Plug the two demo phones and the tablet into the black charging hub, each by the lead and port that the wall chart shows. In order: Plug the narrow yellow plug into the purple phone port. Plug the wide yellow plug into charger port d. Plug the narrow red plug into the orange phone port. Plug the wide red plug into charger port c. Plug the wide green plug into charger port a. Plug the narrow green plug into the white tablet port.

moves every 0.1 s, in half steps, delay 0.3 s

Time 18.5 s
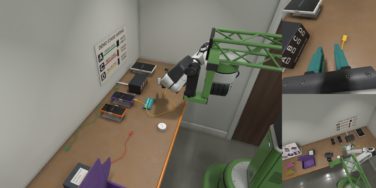C537 R535704555500559581600500500028e604635544

R525548529501534498500
R516542519502526501500
R509530513502518501500
R504518507500510500500
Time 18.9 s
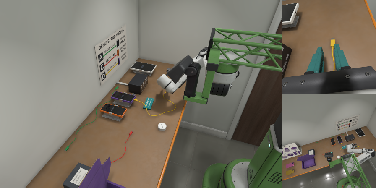C537 R543712564522559578596499473028e605643543

hold
R500500500500502500500
hold
hold
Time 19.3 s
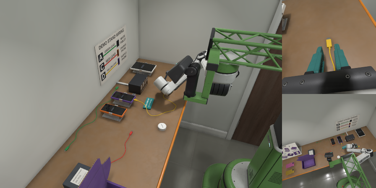C537 R545718566531558575592500462028e602650543

R505504512
R510510525500498500500
R515518539
R517524544
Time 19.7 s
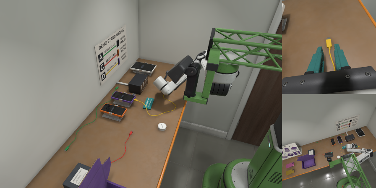C537 R545718566532558575592500461028e602650543

R515526539
R511526530499498502500
R506522516
R504514507
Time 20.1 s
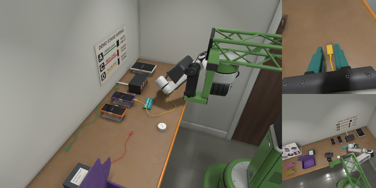C537 R548722575531558575592499462028e605650543

R501508502
hold
hold
hold
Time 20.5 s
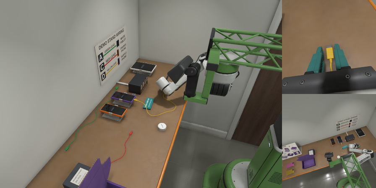C537 R549726578530558575593500463028e606651542

R499498498500500500472
hold
hold
hold
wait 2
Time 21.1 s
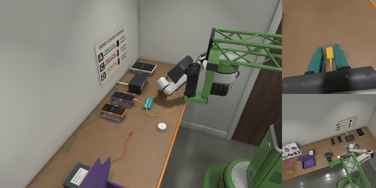C537 R549726578530558575593500463028e606651542

hold
hold
hold
hold
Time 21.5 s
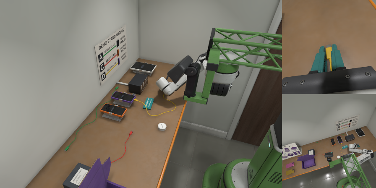C537 R549726578530558575593500463016e606651542

R500488500
R500474500500498500500e503476503
R499456502500488500500
R499446502500478500500
R498442499500470500500
R496444499500464500500
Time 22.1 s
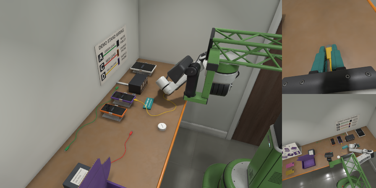C537 R549724578530558575593500463016e606649542

R494444500500462500500
R492444500500460500500
R488444499500460500500
R486444498500462500500e557450474
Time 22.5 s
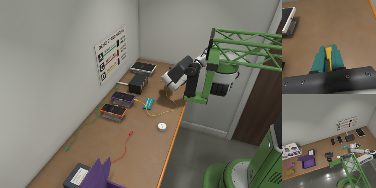C537 R549712578514558580599500483016e614637541

R480446497500462500500e557470472
R474450497502462501500e548470473
R462462494502460501500e532470480
R452476494500460500500
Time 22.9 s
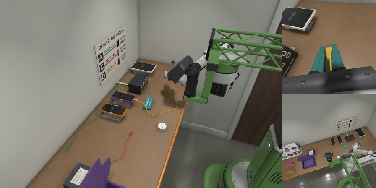C537 R546701578491559581599500511016e625624537

R448494494500462500500
R447510496500462500500
R449524497500460500500
R456534501499460502500
